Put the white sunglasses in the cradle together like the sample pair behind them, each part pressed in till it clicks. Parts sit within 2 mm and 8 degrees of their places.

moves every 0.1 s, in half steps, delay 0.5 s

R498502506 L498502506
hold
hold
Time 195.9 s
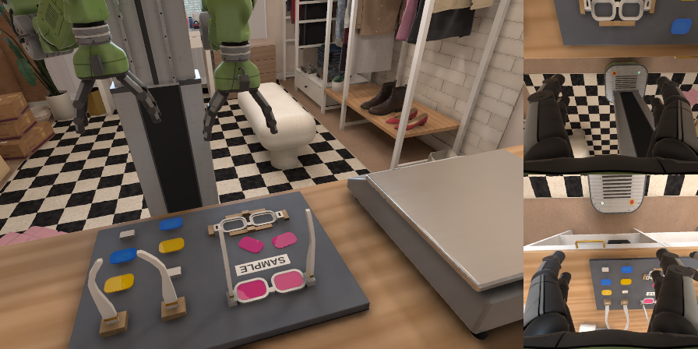C534 R421563405500600500597499526126t518426647i518574647m482574647r482426647e367529459 L483576413497600496402496478126t518574647i518426647m482426647r482574647e465536493

L498504504
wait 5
R498504502 L500502504
R503508490498500498500t500506500i500494500m500494500r500506500 L508496492500498500500
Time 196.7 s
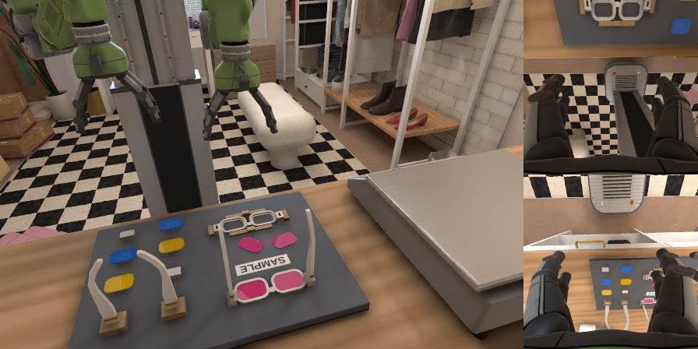C534 R422564405500600500597500526126t518426647i518574647m482574647r482426647e367529459 L483576413497600496402496478126t518574647i518426647m482426647r482574647e465536493

R510514471494498496500t500512500i500489500m500489500r500511500 L517490475498496500500
R519518451490496493500i500489500m500489500r500511500 L529482456496492498500
R526518434483494489500t500509499i500489499m500489499r500511499 L542474439494492496500
R535514420477492487500t500506500i500489500m500489500r500511500e554538441 L552468429490490495500
R545512409473488486500t500506500i500489500m500489500r500511500 L558466424488488495500
R550510401471486486500t500506500i500488500m500488500r500512500 L566462426488488495500
R552506397471486486500t500507500i500489499m500489499r500511499 L570460428488490493500
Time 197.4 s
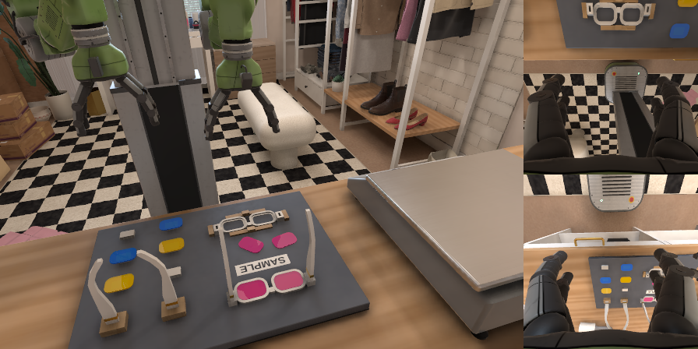C534 R423565402501600499597499526120t518432647i518568647m482568647r482432647e369531457 L485575411497600496403496477126t518574647i518426647m482426647r482574647e466535489

R552506395473488490500t500507500i500489494m500489494r500511494 L572460434485488491500
R550508397477490491500t500508500i500488489m500488489r500512489 L574458439483488491500
R543510409484492493500t500508498i500487485m500487485r500513485 L575456449483488491500
R532512426488494495500t500509495i500490489m500490489r500510489 L572456462485488491500
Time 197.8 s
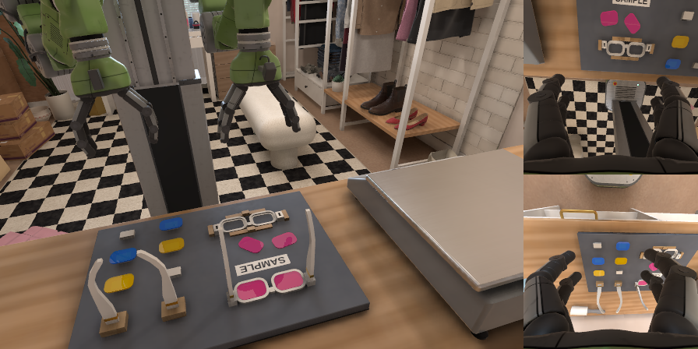C534 R431568384510598486594495533096t518442647i518554647m482554647r482446647e376540450 L496568395500599490405497470126t518574647i518426647m482426647r482574647e470534475

R519516449t500509492i500497494m500497494r500503494 L567458482485486489500
R512518469t500510488i500498498m500498498r500502498 L560460496485488489500
R503514490t500513490i500495498m500495498r500505498 L546472505487490491500
Rt500519495i500480491m500480491r500520491 L532486506492492494500
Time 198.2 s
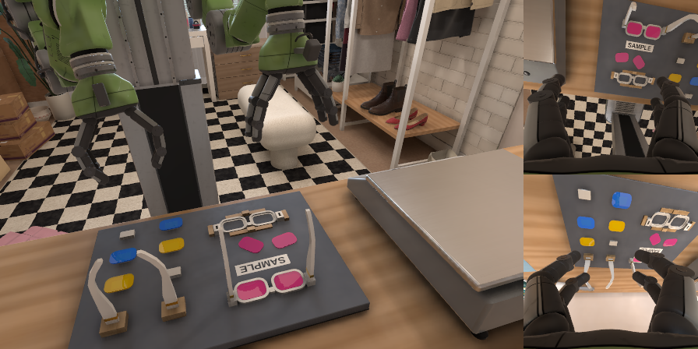C534 R442569361520593470591494542073t518451647i518540642m482540642r482461642e385545438 L512559379507598481407499462126t518574647i518426647m482426647r482574647e477532460

Rt500498500i500500501m500500501r500500501 L516496507
R498502504t500496498i500505502m500505502r500495502 L502502506498498498500
Rt500495497
Rt500505497i500501501m500501501r500499501
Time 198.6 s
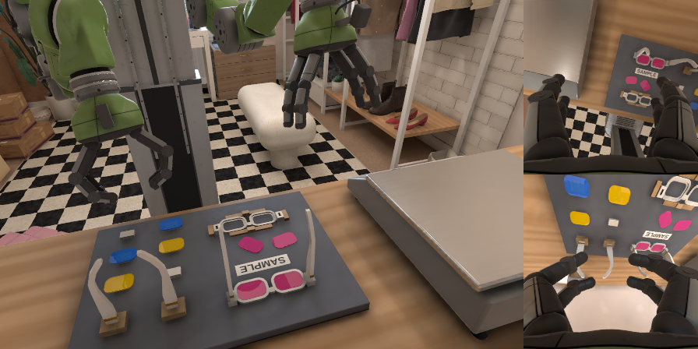C534 R448572347522592467589494544052t518463639i518531631m482531631r482469631e390545431 L527550373515595473411501454126t518574647i518426647m482426647r482574647e483530453

Rt500501498i500502500m500502500r500498500 B500500501
B501504510
Rt500498500 B502511527
B503518545
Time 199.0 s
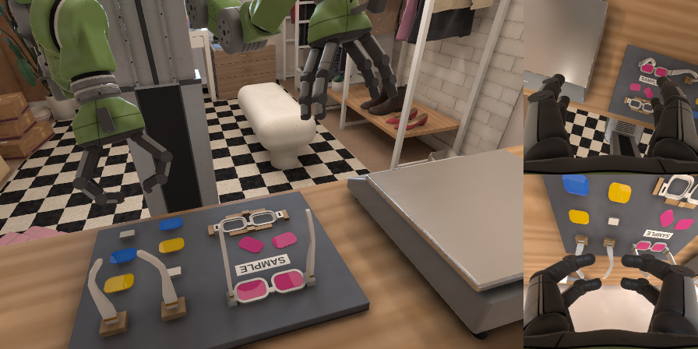C534 R448573347523591466589494544039t518470634i518524630m482524630r482476630e390545430 L532548373518593470413501451126t518574647i518426647m482426647r482574647e485530453

B504523557
R510502507498500502500 B505525561
B504523557
B503518544
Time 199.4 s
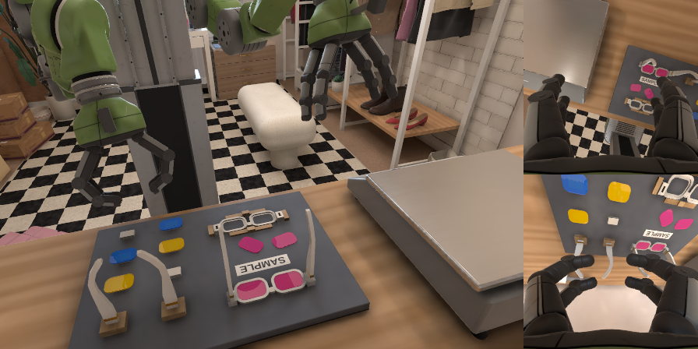C534 R450573347523591466589494545042t518471630i518529631m482529631r482471631e391545430 L533548374519593470414502450126t518574647i518426647m482426647r482574647e485530454

B502510526
hold
hold
hold
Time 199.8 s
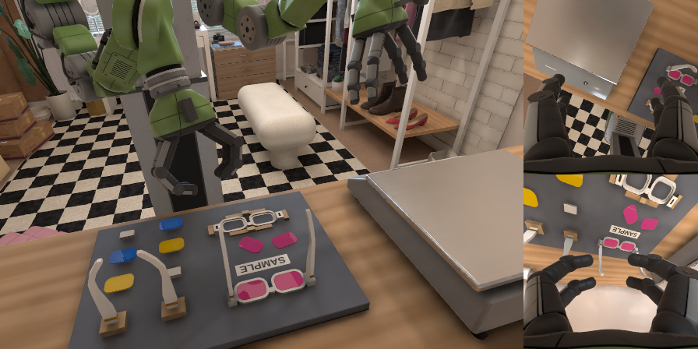C534 R484573356528591470580495560043t518470631i518530631m482530631r482470631e413545428 L562548397524593474424501435126t518574647i518426647m482426647r482574647e501530469

hold
hold
hold
hold
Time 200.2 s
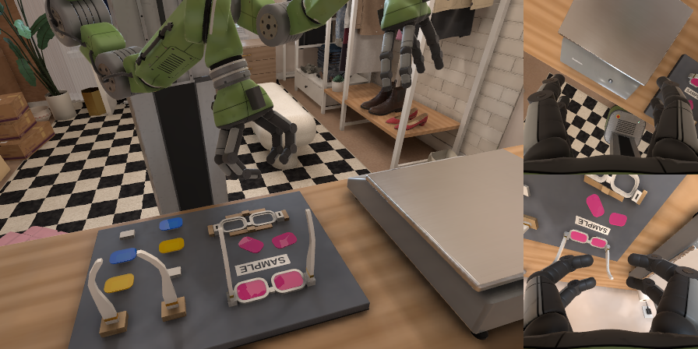C534 R497573362530591472576495565043t518471631i518530631m482530631r482470631e419545428 L571548408525593475428501430126t518574647i518426647m482426647r482574647e504530473

hold
hold
hold
R494500502 L494500504
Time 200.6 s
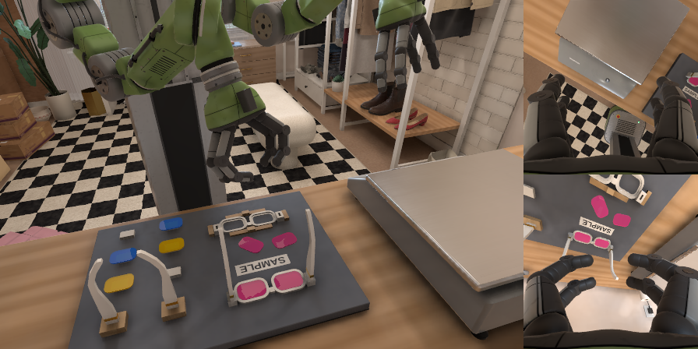C534 R495573361530591472576494565043t518471631i518530631m482530631r482470631e418545428 L569548406526593475428502431126t518574647i518426647m482426647r482574647e504530473

R498506504e524500472 L496508504e522502471
R498520504e524512472 L498522506e522516471
R498536504e522528473 L496538506e522532471
R496548502e523536475 L496548504e522542471
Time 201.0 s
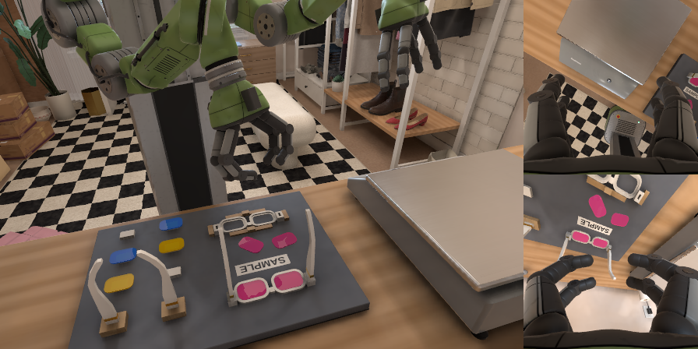C534 R496573361530591472576495565043t518471631i518530631m482530631r482470631e419545428 L570548407526593475428501431126t518574647i518426647m482426647r482574647e504530473

R496558502e521542477 L496558504e520548473
R496556504e521542477 L496554504e520546473
R496550504e523542475 L494550504e520544473
R496546504e523540475 L496546504e522544473
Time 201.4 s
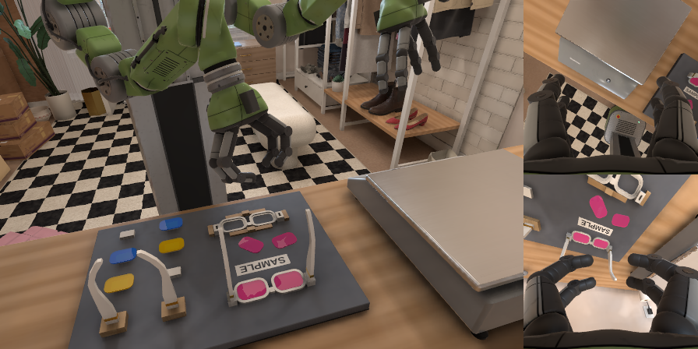C534 R495575361530591472576495565043t518471631i518530631m482530631r482470631e419547428 L570550407526593475428501431126t518574647i518426647m482426647r482574647e504532473

R496546502e523540475 L496548504e522544473
R498548504e523540475 L496548504e520544473
R498546502e523540475 L496546504e520542473
R496542502e523538475 L496542504e520540473
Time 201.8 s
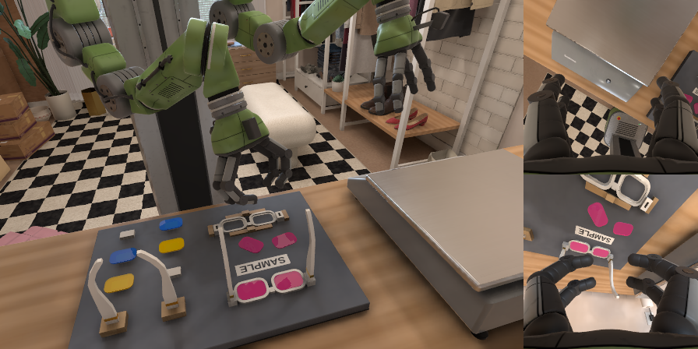C534 R495586361530591472576495565043t518471631i518530631m482530631r482470631e418557428 L570561407526593475428501431126t518574647i518426647m482426647r482574647e504542473

R496534502e523534475 L496536504e522536473
R496522504e523524475 L496524504e522524471
R498510504
hold
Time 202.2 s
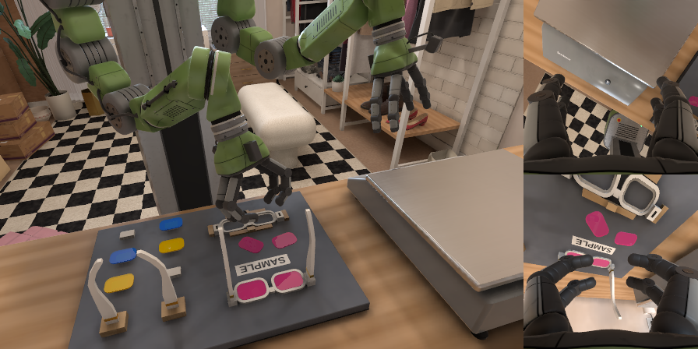C534 R495595361530591472576495565043t518471631i518530631m482530631r482470631e418567428 L570570407526593475428501431126t518574647i518426647m482426647r482574647e504552473

hold
hold
hold
R494508498502500504500
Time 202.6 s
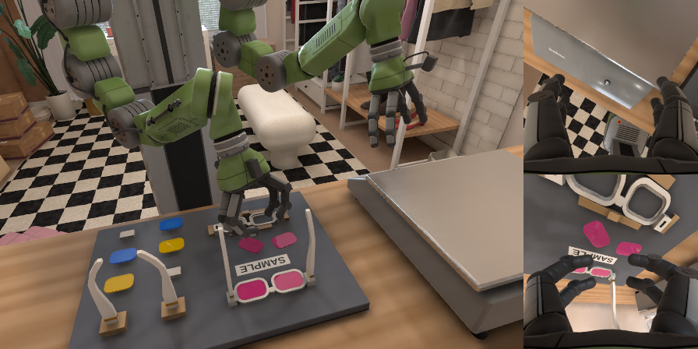C534 R495603361530591472576495565043t518471631i518530631m482530631r482470631e419575428 L570578407526593475428501431126t518574647i518426647m482426647r482574647e505560473

R490516493502500508500
R485522489505502512500
R485526489507502514500
R487522491507500510500
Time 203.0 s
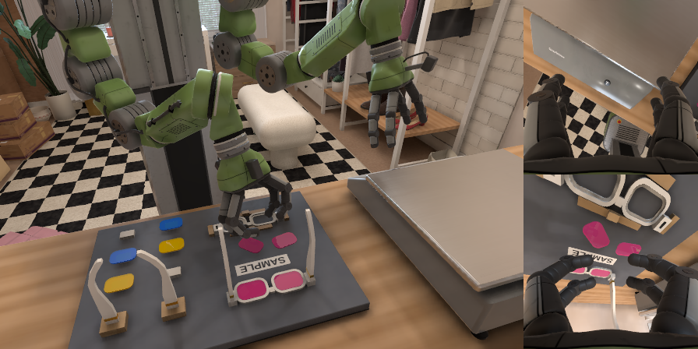C534 R495603361530591472576495565043t518471631i518530631m482530631r482470631e419575428 L570578407526593475428501431126t518574647i518426647m482426647r482574647e505560473

R490518495502500506500
R492510498500500504500
hold
R496502504
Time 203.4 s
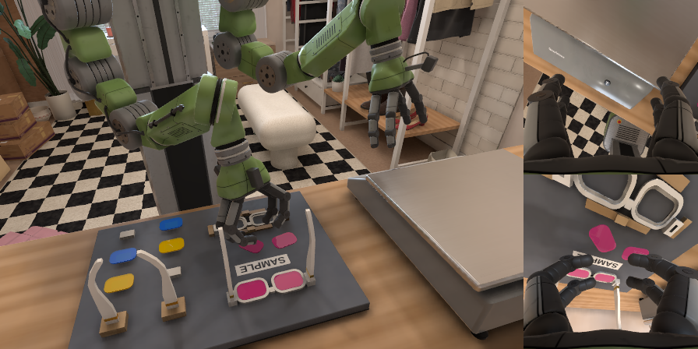C534 R494606359524594475576498564043t518471631i518530631m482530631r482470631e420574426 L570578407526593475428501431126t518574647i518426647m482426647r482574647e505560473

hold
hold
hold
hold
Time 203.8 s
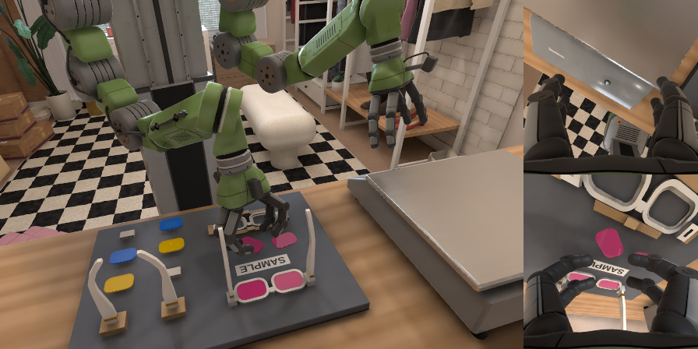C534 R492609357520595477576500564043t518471631i518530631m482530631r482470631e422573424 L570578407526593475428501431126t518574647i518426647m482426647r482574647e505560473

hold
R494502506
hold
R496502504
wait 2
R498510502
R498520502
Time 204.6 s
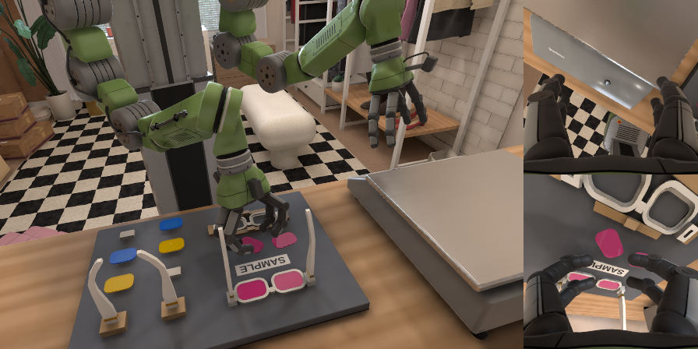C534 R492609358520595477576500564043t518471631i518530631m482530631r482470631e422574424 L570578407526593475428501431126t518574647i518426647m482426647r482574647e505560473

R498524502
R498522502
R496520502
R496514502
R496508502
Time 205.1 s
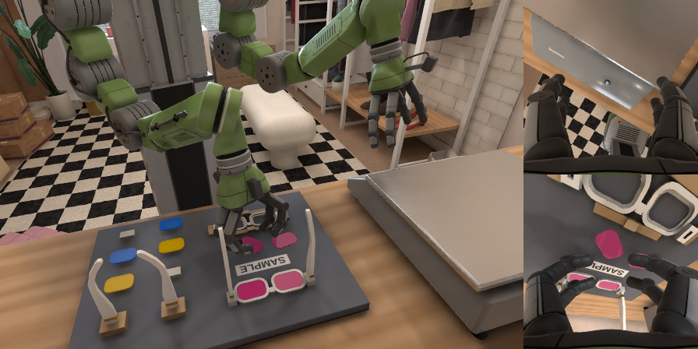C534 R492610358520595477576500564043t518471631i518530631m482530631r482470631e422574424 L570578407526593475428501431126t518574647i518426647m482426647r482574647e505560473

hold
L496502504
hold
Ri500500501
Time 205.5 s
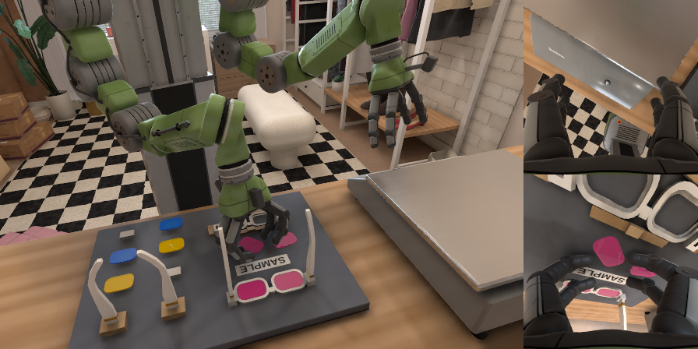C534 R492614358520595477576500564043t518471631i518530631m482530631r482470631e421575425 L570578407526593475428501431126t518574647i518426647m482426647r482574647e505560473

Rt500499500
Rt500504500i500498501m500497500r500503500
Rt500510500i500492501m500492500r500508500
Rt500512501i500488501m500488500r500512500
Rt500509500m500489500r500511500
R494506502i500495500m500495500r500505500
Rt500494499i500498499m500500499r500500499
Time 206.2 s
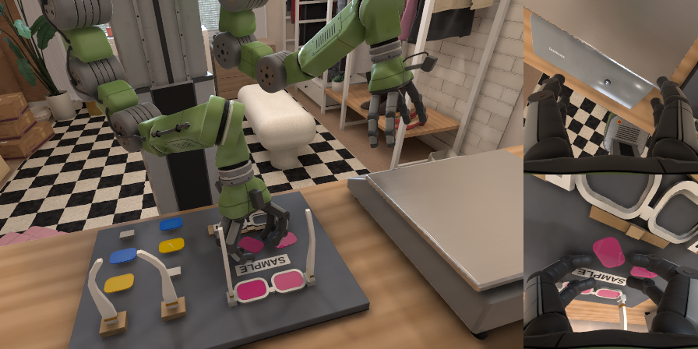C534 R492614357520595477576500564044t518470630i518530630m482530631r482470631e421575424 L570578407526593475428501431126t518574647i518426647m482426647r482574647e505560473

Rt500496498i500495498m500498498r500502498
Rt500498498i500493497m500496497r500504497
Rt500503499i500491498m500493498r500507498
Rt500504500
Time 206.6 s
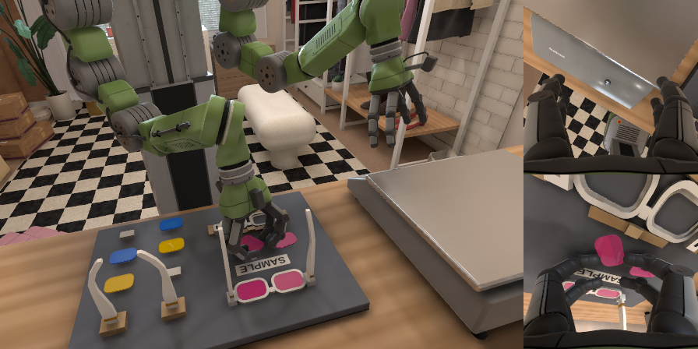C534 R493614358520595477577499564028t518480631i518524631m482519631r482481631e421575424 L570578407526593475428501431126t518574647i518426647m482426647r482574647e505560473

Rm500496500r500504500
Rt500505499i500492498m500497500r500503500
hold
hold
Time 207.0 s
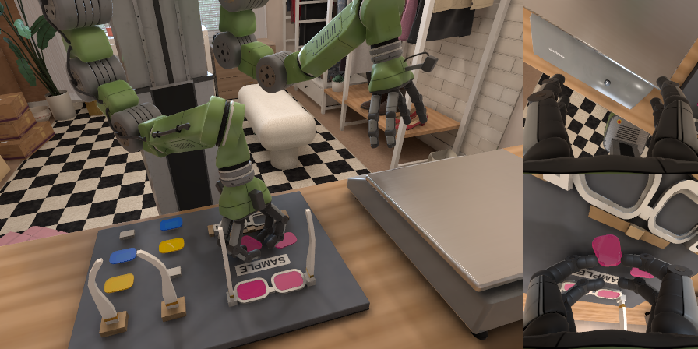C534 R493615357520595477577500564028t518477629i518521629m482516628r482484628e421575425 L570578407526593475428501431126t518574647i518426647m482426647r482574647e505560473

R496498502
R494490504
R495482510498496498500t500504498i500493497m500501500r500499500
R493478520496488498500t500503499i500495498m500503501r500497501
R496482534494476496500
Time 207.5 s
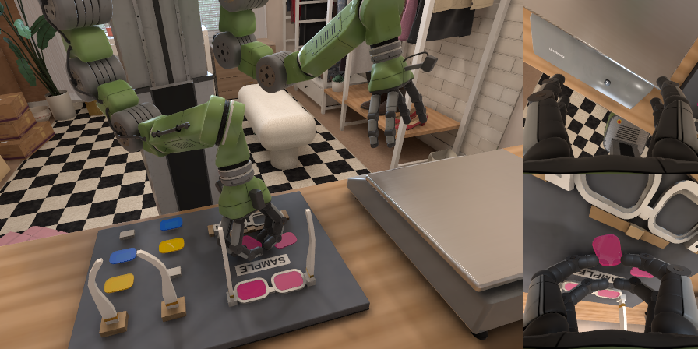C534 R493614357520595477577500564027t518478630i518521630m482510628r482490628e421575425 L570578407526593475428501431126t518574647i518426647m482426647r482574647e505560473

R499486544492464496500
R505488550488454497500
R513488549486446499500
R519490547488442503500
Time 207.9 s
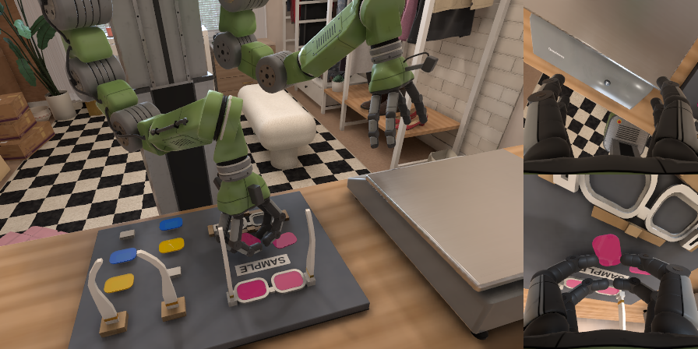C534 R492611359521595476574500567027t518478631i518520631m482511628r482489628e420575426 L570578407526593475428501431126t518574647i518426647m482426647r482574647e505560473

R523492547494442506500i500494497m500499500r500501500
R523492545502442508500t500504498i500493497
R523496543508446508500m500498499r500502499
R518504537512456507500t500503498i500495498m500501500r500499500
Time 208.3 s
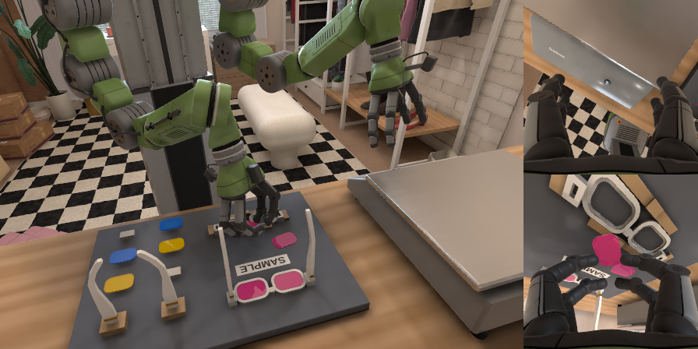C534 R493608367530593477554504584027t518478631i518520631m482513629r482487629e416577430 L570578407526593475428501431126t518574647i518426647m482426647r482574647e505560473

R512516531512466505500
R505522520510478503500
R501526510506488502500t500503499m500501501r500499501
R496516504
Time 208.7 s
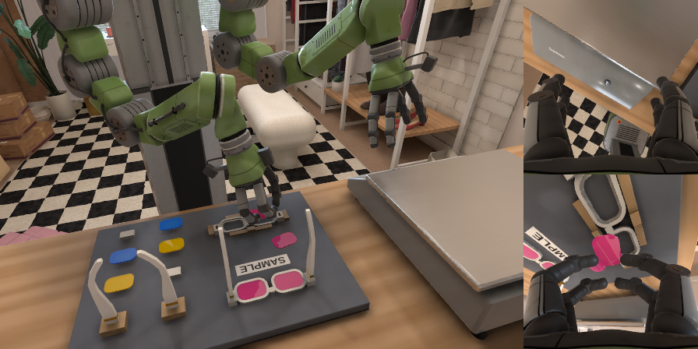C534 R498606377533594488514508599027t518477631i518520631m482512629r482488629e416575431 L570578407526593475428501431126t518574647i518426647m482426647r482574647e505560473

R496508504
hold
hold
hold
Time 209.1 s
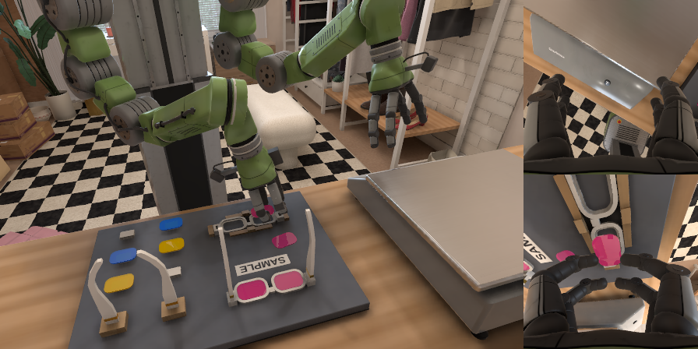C534 R501610382531595503491500600027t518477631i518520631m482513629r482487629e420573428 L570578407526593475428501431126t518574647i518426647m482426647r482574647e505560473

R494506502
R494510502500498500500
R496512504
R496512504
R496510504
hold
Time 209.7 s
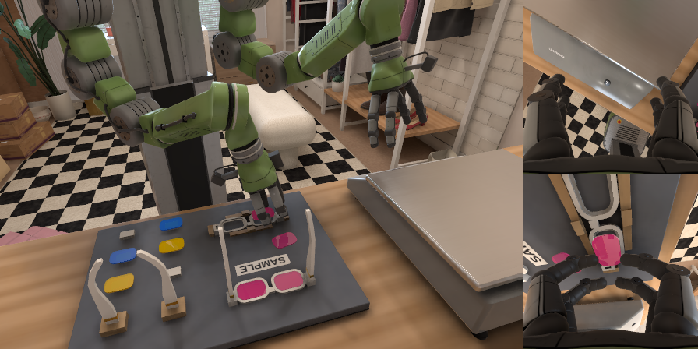C534 R501611382531595503491499600027t518477631i518520631m482514629r482486629e420573428 L570578407526593475428501431126t518574647i518426647m482426647r482574647e505560473

hold
hold
hold
R496504502t500501499i500498499
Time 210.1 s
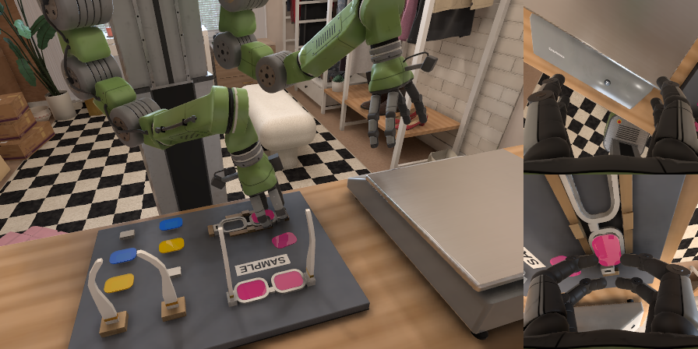C534 R501613382531595504490499600027t518477631i518520631m482514629r482486629e420574428 L570578407526593475428501431126t518574647i518426647m482426647r482574647e505560473

R496506502t500500501i500499500
Rt500499500i500501500m500501500r500499500
Rt500498500i500502500m500502500r500498500
Rt500497500i500503500m500503500r500497500
R496502502t500496500i500504500m500504500r500496500
R496496504t500492501i500509501m500510501r500490501
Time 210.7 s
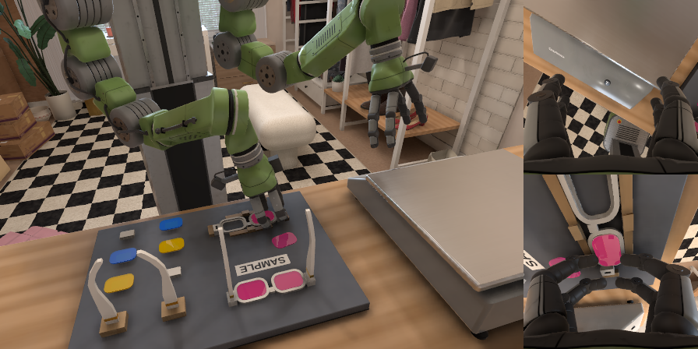C534 R501613382531595504490499600027t518477631i518520631m482514629r482486629e420574428 L570578407526593475428501431126t518574647i518426647m482426647r482574647e505560473

R496492504
Rt500498501i500503501m500508501r500492501
R496498502t500503500i500499500
hold
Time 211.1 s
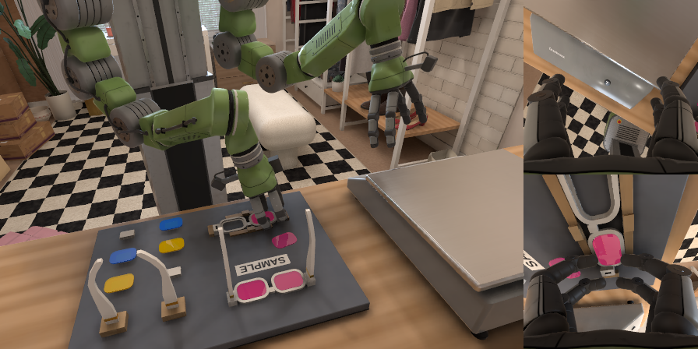C534 R501613382531595503490499600028t518477630i518521630m482515629r482485629e420574428 L570578407526593475428501431126t518574647i518426647m482426647r482574647e505560473

hold
R498500504t500506500i500497500m500497500r500503500
Rt500507500i500495500m500495500r500505500
R496498504i500495500
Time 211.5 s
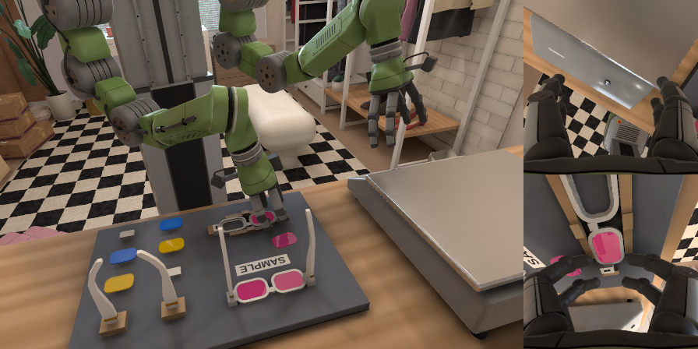C534 R501612382531595504490499600043t518469631i518528631m482524630r482476630e420574428 L570578407526593475428501431126t518574647i518426647m482426647r482574647e505560473

R496500502i500495500m500495500r500505500
R496502502i500495500m500495500r500505500
R496504502t500501500i500495500m500495500r500505500
R490506499t500502500i500495500m500495500r500505500
